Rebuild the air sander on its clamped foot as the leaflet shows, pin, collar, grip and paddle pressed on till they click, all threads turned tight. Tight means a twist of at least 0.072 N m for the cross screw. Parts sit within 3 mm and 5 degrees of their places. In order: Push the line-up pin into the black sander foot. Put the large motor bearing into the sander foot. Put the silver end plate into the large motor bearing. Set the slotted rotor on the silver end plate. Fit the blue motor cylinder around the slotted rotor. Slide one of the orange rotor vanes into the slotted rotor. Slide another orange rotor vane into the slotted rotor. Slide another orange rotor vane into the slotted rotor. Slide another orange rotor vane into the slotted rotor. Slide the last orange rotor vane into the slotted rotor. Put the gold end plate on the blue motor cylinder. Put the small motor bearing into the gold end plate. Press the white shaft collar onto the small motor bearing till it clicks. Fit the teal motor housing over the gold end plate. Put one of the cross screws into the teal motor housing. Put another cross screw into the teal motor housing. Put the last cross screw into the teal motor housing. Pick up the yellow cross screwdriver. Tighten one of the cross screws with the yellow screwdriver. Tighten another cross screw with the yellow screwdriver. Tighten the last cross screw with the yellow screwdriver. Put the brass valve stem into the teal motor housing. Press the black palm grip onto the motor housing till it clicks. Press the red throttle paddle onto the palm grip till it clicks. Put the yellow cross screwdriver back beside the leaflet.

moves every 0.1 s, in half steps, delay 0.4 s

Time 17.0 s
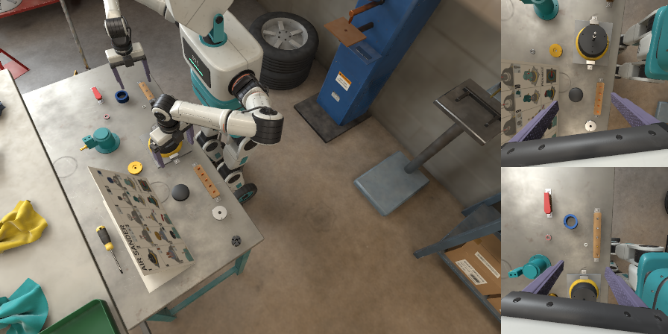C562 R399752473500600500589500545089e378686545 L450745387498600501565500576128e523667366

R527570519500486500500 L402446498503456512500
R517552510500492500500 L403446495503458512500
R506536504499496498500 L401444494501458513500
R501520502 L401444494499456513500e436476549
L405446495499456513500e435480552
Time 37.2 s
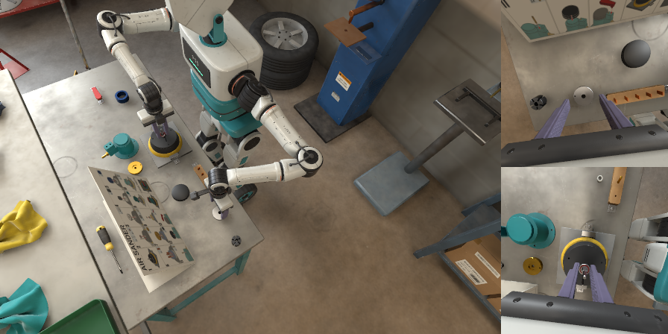C562 R427782430500600500583500556026e385697491 L491787350500600500447500585072e564716368

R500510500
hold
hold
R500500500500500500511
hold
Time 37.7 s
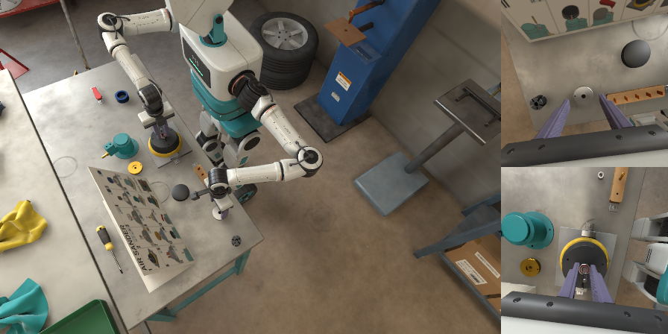C562 R427785430500600500583500556026e385698490 L491787350500600500447500585072e564716368

hold
hold
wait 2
R500480500 L502516499
R498456501 L504534499500498500500
R498428501 L506546498
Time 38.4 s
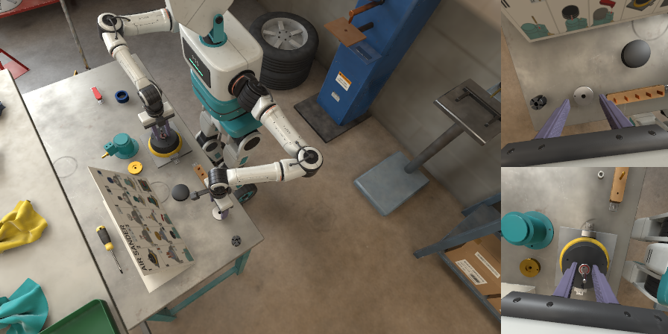C562 R427785430500600500583500556037e385699490 L491787350500600500447500585072e564716368

R494412507500498500506 L503548497500498500500
R471428531500494500500 L502544499
R444456559502492499512 L500534500
R426490575502490499500e463498592 L498518501
R420514581500488500507e465510602 L500504500500500500460
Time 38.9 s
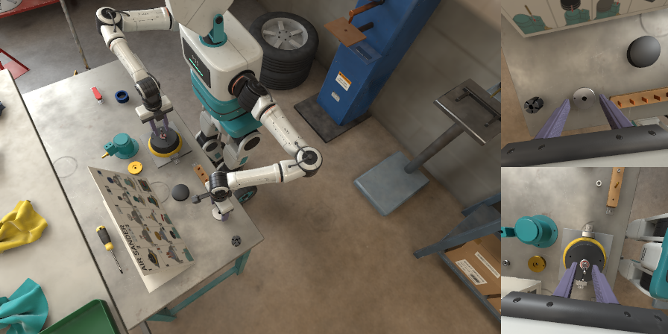C562 R426773431500600500582500557037e385694492 L492795350500600500446500584072e564715368

R419524584500488500500e470518609 L500500500500500500460
R419526584502488499507 L500498500500500500460
R419526584503486501500
R417524585503486501507 L500500500500500500460
R419524584503488501500 L500500500498500501490
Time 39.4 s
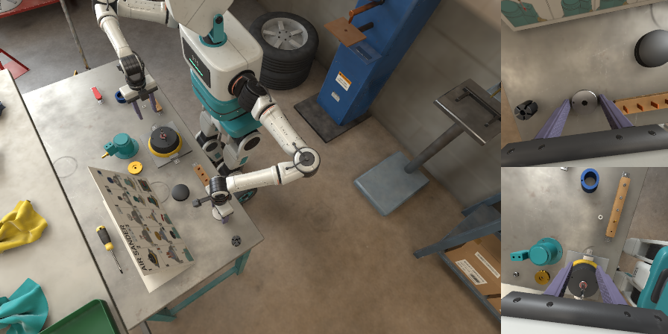C562 R409767448500600499577500564056e377690513 L492801350500600500445500584072e563715366

R419524584501488502506 L500500500500500500490
R419524584501488502500e520518589 L500500500500500500490
R419524582501488502506e524518583
R425524575501488502500e524518566
R438526566502490499500
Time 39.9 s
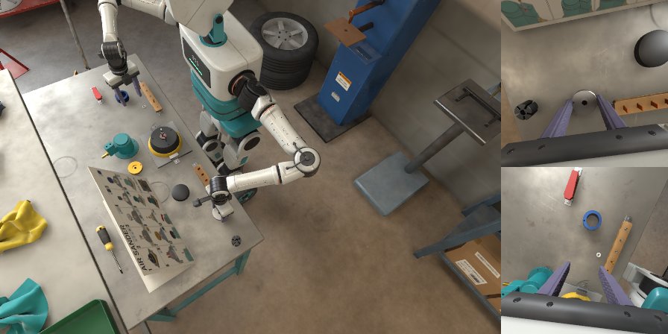C562 R387774472500600500568500573076e375698543 L492801350500600500445500584059e563715367

R462530539
R486534514501498502500
R498522501
hold
hold
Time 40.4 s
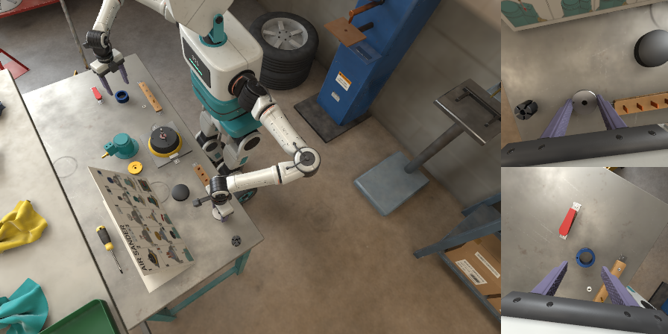C562 R367781492501600499560500580082e381704565 L492801350500600500445500584059e563715367

R500500500
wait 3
L500480500
L497458503
R500500500 L488438518
L473428535500498500500
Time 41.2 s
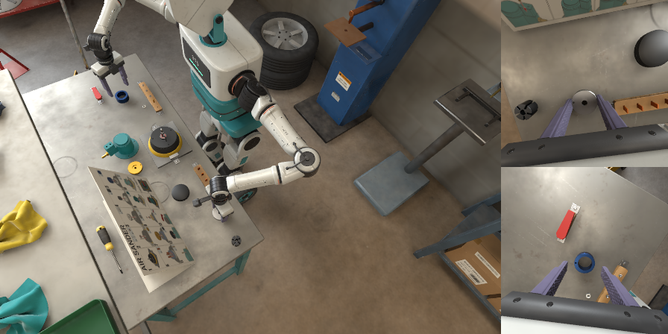C562 R367785493500600500560500580082e382705565 L492801350500600500445500584059e563715367

L455438559500494500500
L441458579501494497500
L433470587501494497500
L430474590503492501500
L431474592503492501500
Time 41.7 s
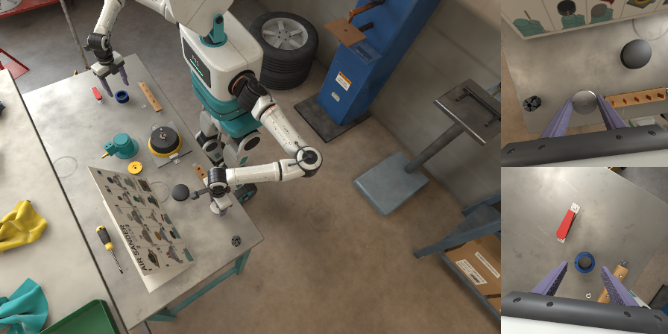C562 R367785493500600500560500580082e382705565 L489788354499600499445500583059e563714367

L431474592503494501500
L430474590501494502500
L430474590501492502500
L431474592503494501500
L430476590503494501500e377454515
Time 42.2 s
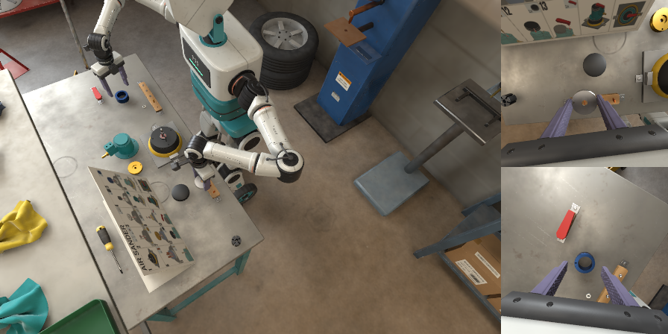C562 R367785493500600500560500580082e382705565 L472779377501600499439501579059e543704357

L429474591503492501500
L429474591501492502500
L430474590501494502500
L432474589503494501500
L436480582503494501500
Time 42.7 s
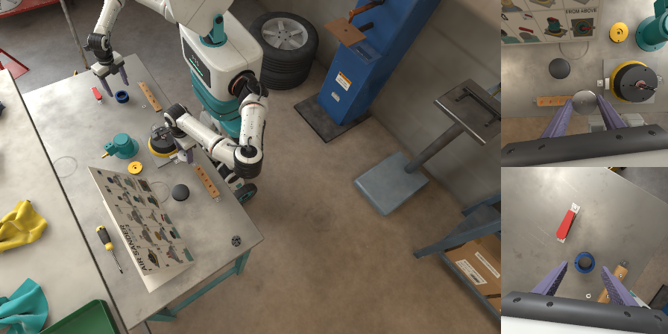C562 R367785493500600500560500580082e382705565 L453772402501600499434501575059e509693355

L444488570501494502500
L464506545
L484524519
L495520504
hold
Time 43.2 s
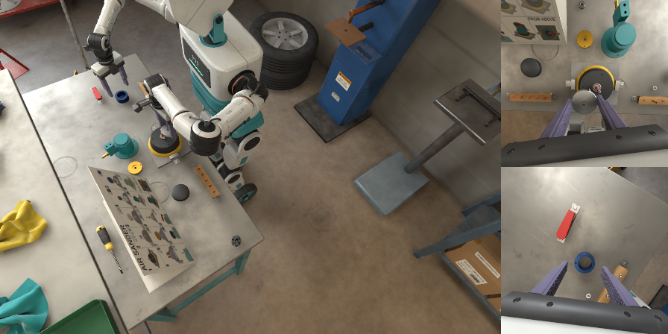C562 R367785493500600500560500580082e382705565 L434765427501600500430501571059e479685368

L500500500
hold
hold
hold
hold
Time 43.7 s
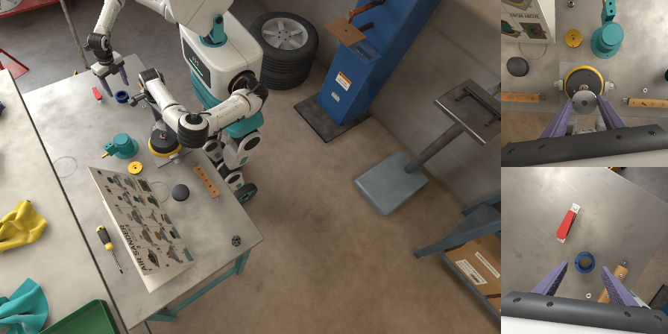C562 R367785493500600500560500580082e382705565 L429768433500600500428500570059e472686373

L499500498
L495500493
L493502492e502496499
L493502492500502500500
L493500492
L492502490500502500500
L493502492
L494504496
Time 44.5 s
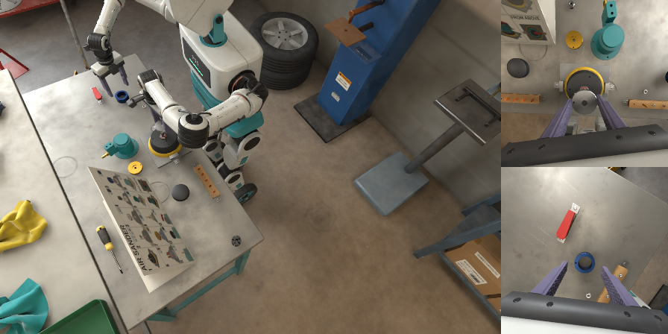C562 R367785493500600500560500580082e382705565 L428768432500600500429500570059e472686373

L497504499
L500506500
L500510500
L500512500
L500510500
